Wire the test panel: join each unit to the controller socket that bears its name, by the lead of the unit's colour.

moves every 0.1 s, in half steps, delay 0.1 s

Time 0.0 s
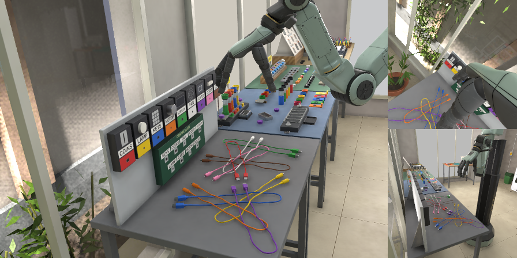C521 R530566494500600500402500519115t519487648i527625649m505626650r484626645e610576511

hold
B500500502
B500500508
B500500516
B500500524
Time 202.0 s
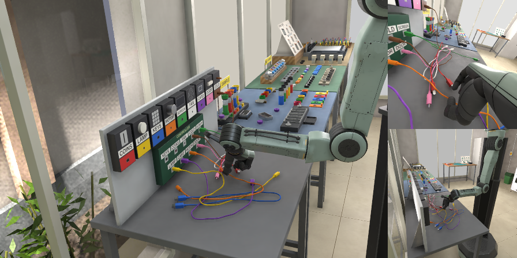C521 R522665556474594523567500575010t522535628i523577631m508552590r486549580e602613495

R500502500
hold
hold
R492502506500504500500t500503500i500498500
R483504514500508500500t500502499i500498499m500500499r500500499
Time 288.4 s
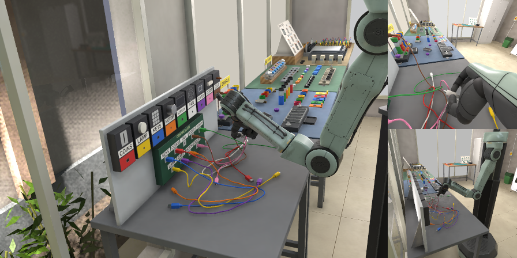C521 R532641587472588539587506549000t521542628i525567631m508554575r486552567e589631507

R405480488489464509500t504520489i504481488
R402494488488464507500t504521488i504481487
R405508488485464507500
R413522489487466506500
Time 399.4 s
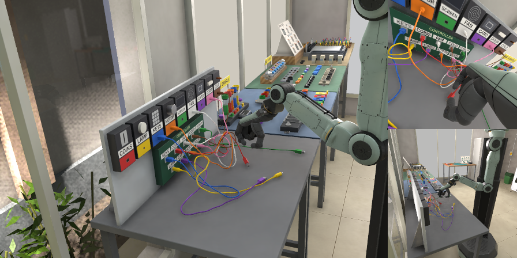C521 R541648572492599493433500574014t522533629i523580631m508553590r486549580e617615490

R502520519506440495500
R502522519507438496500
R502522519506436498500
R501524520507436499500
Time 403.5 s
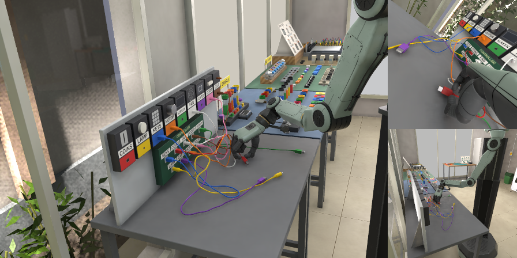C521 R535670594473596501412476459004t522539629i524573632m508552589r487549580e603606531

Rt501507496i502491495m500500497r500500497
Rt502516492i503484491m500500496r500500496
Rt502519490i503482490m500500496
Rt502517491i503485492m500500496r500500497
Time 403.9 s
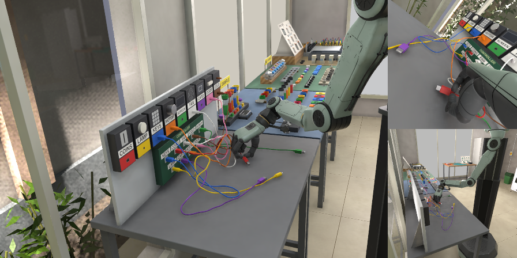C521 R535670593473596501412476459000t523545626i526564627m508552586r487549577e603606530

Rt502513494i502488495m500500496r500500497
Rt501510496i501491497m500500496r500500497
Ri502490496m500500496r500501497
Rt501511495m500500496r500501497
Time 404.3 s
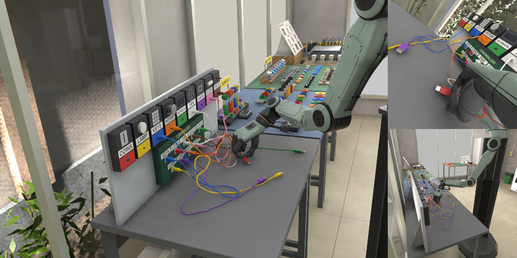C521 R535670593473596501412476459000t522545627i525564629m508553581r487549573e603606530

Rt501512494i501489494m500500497r500501497
Rm500501497r500501497
hold
Rt502509496i500491495r500501498
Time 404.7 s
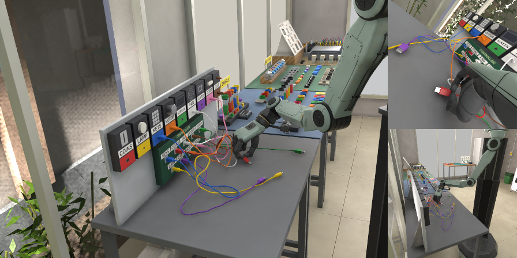C521 R535670594473596501412476459000t522546628i527564630m508553576r487550569e603606531

R500498500t501506497i499494497m500500501r500501500
R500496497t501503499i499496499m500500503r500500502
R502492493500502497500i499497499m500499505r500499504
R503488487501504494500
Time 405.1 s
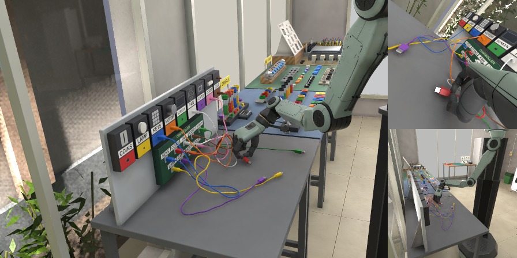C521 R535670593473596501412476459000t521545628i526564631m508553577r487551569e603606530

R504486483501504494500t501505498i500495497m500500503r500499503
R505484478502504493500
R505484475502506490500t501506498i501494497
R506486472504506489500t502507497r500500499
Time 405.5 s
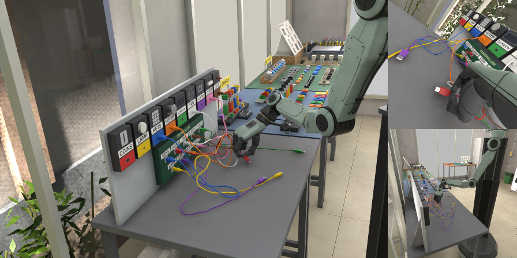C521 R536666589479598503409482462000t521545628i525564631m508553582r487550573e605609522

R505488475504506489500i502493496
R503490482502506493500t502508496i502492496m500500499
R501494489501504494500t502509496r500500499
Ri501491495m500500498
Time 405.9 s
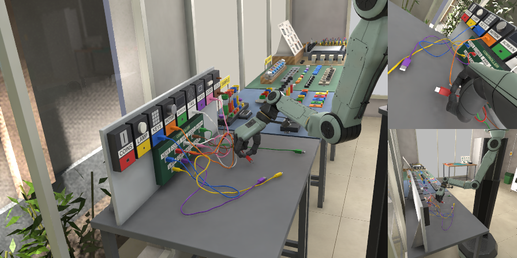C521 R538664585486599506407488466000t522545629i526564631m508553582r487550572e606611517

Rt502510495r500501499
hold
Rt502511494i501490494m500500498r500501498
R500498497
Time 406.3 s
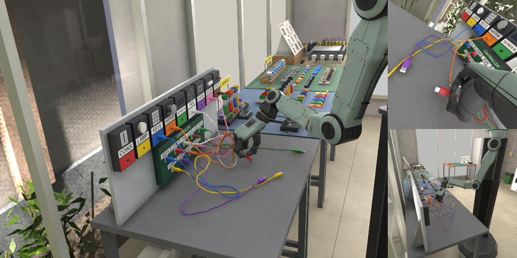C521 R538664584487599506406490467000t522545629i527563631m508553580r487551571e606611517

R500498490499502498500t502512493i500489493
R499498480498504494500t502510495i499492495
R499494467495508491500t501506497i497495497m500500501
R498490457494510489500t501504498i496497498m500500502r500499502
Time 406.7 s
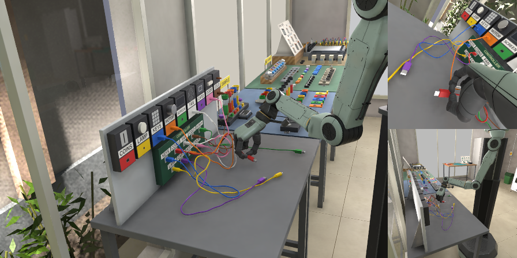C521 R538663581490599505405492469000t521546629i528563630m508553578r487551570e606612514

R502492452493510488500m500500504r500499503
R501492450494510489500i500496498m500500504r500499504
R498494450491512492500t503505498r500499503
R495496450489512493500t503506498i501495498m500500502
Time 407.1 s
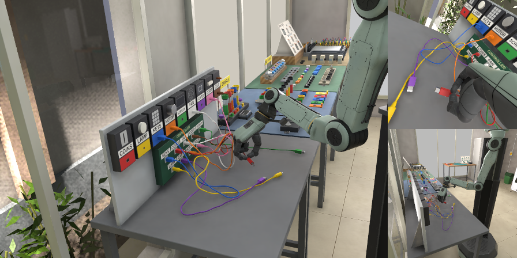C521 R538661573498600502403498476000t520545629i525564631m508553582r487550573e608613508

R492498450491510495500t503506497i501494497
R492500455492510499500t503507497
R495502465493506501500t503508496i501493496
R499502477494504499500
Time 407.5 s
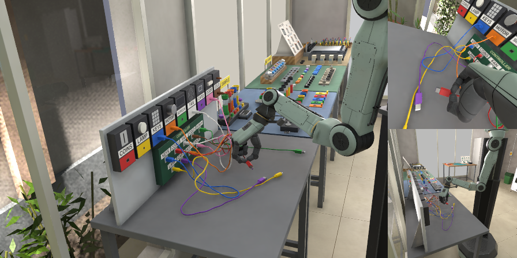C521 R536660563501600495401500485000t520545629i525564631m508553584r487549574e609614502

hold
R501504492500500500500t503509496i501492496
Rt503510495i502491495
hold
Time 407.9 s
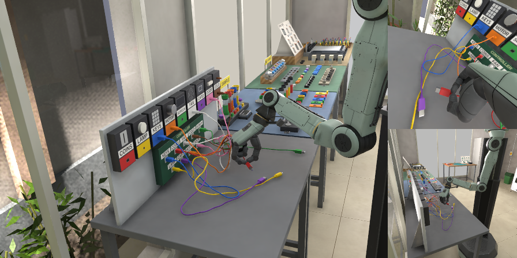C521 R536660561501600493401500487000t520545629i525564630m508553584r487549574e610614501

R503504497t504511494i502490495m500500499r500500499
R503506503500498497500
R500510510501496494500t504512493i502489494
R498514520501494489500
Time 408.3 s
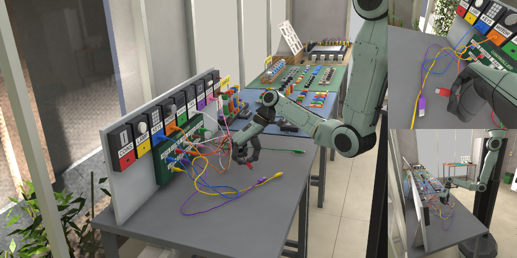C521 R536660561502600493401501486000t520545629i526563630m508553583r487549574e610614502

R499516530503492485500t504514493m500500499
R500518534503492485500i503488493r500501499
R501516536503492485500t504515492m500500499
R500516534503492485500i503487492
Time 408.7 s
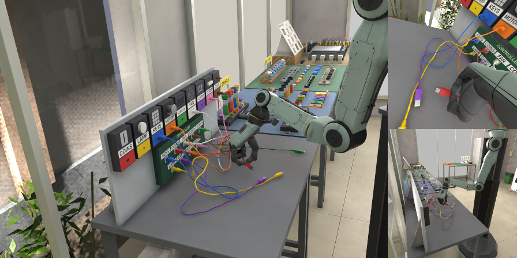C521 R536664567512599495402511481000t520545629i525563630m508553582r487549573e605613509

R499516530504492486500t504516491i503486492m500500499
R499516527505494488500
R499514524505494488500t504517490i503485491r500500499
R499514524504494489500t504518490i503485490m500500498r500500498
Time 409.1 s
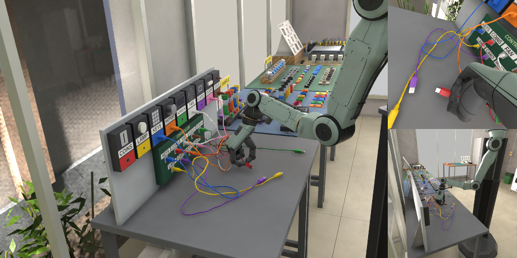C521 R537667574523597498405522476000t520545629i525563630m508553581r487550572e599610516

R498514523502494490500i503484490
R497512518502496493500i503485490m500501497r500501497
R499512514502498496500t504515492i502487492m500501497
R501508507m500501497r500501498
